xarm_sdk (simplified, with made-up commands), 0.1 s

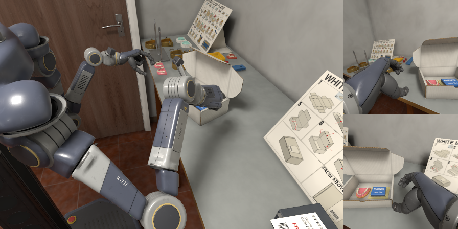R 562 -110 145, 21 52 -83, 97 -24 10, 56, tips 16 13 124, 24 83 125, 6 84 125, -10 40 66, -22 39 59. L 493 234 147, 59 -38 -71, -79 -42 -44, 48, tips 15 -16 125, 24 -79 125, 6 -79 125, -10 -40 66, -21 -39 59. Base. Camera 169 -624 598, 35 70 -62, 88 -47 -3
right.set_servo_cartesian([562.2, -110.4, 145.0, 173.3, -33.8, 80.1])
right.set_gripper_position(495)
right.move_thumb(15.5, 12.6, 124.5)
right.move_index(23.6, 82.9, 125.2)
right.move_middle(6.1, 84.0, 125.1)
right.move_ring(-9.8, 40.2, 65.9)
right.move_little(-21.5, 39.4, 59.3)
left.set_servo_cartesian([493.2, 234.5, 147.1, -148.3, -33.5, -80.8])
left.set_gripper_position(421)
left.move_thumb(15.1, -16.2, 124.6)
left.move_index(23.6, -79.0, 125.3)
left.move_middle(6.4, -78.6, 125.1)
left.move_ring(-9.7, -40.1, 65.6)
left.move_little(-21.1, -39.0, 59.4)
base.move(0.0, 0.0, 0.0)

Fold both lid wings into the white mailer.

right.set_servo_cartesian([571.3, -124.4, 150.7, 171.8, -46.1, 76.3])
right.set_gripper_position(422)
right.move_thumb(14.5, 15.7, 124.5)
right.move_index(23.6, 78.4, 125.2)
right.move_middle(6.1, 79.4, 124.7)
right.move_ring(-9.8, 40.2, 66.7)
right.move_little(-20.5, 39.2, 59.5)
left.set_servo_cartesian([503.5, 226.5, 151.4, -149.5, -45.5, -74.5])
left.set_gripper_position(405)
left.move_thumb(15.1, -17.3, 124.5)
left.move_index(23.6, -78.0, 125.3)
left.move_middle(6.4, -77.7, 125.0)
left.move_ring(-9.7, -40.1, 65.3)
left.move_little(-20.9, -39.0, 59.5)
